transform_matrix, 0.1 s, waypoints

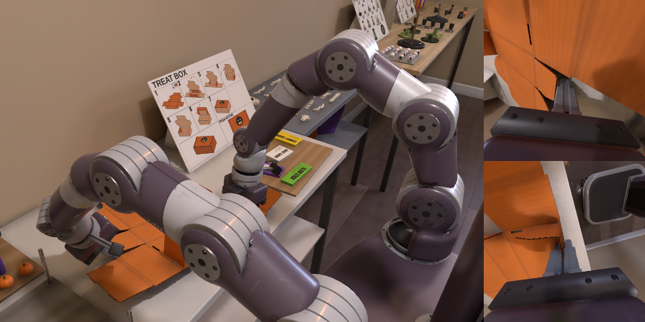R 418 -73 868, -1 13 -99, -100 1 1, 7. L 592 167 829, 15 -49 -86, 1 87 -50, 0. Base. Camera -73 502 1526, 55 -64 -53, -74 -67 4
right matrix: -0.011 -1.000 -0.006 0.418 -0.992 0.010 0.127 -0.073 -0.127 0.007 -0.992 0.868; gripper: 0.007
left matrix: -0.989 0.008 0.148 0.592 -0.066 0.868 -0.492 0.167 -0.133 -0.497 -0.858 0.829; gripper: 0.000
base: 0.000 0.000 0.000

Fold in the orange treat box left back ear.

right matrix: -0.005 -1.000 0.000 0.419 -1.000 0.005 0.031 -0.065 -0.031 0.000 -1.000 0.849; gripper: 0.000
left matrix: -0.989 0.003 0.150 0.592 -0.072 0.868 -0.491 0.159 -0.132 -0.496 -0.858 0.829
base: 0.000 0.001 0.000
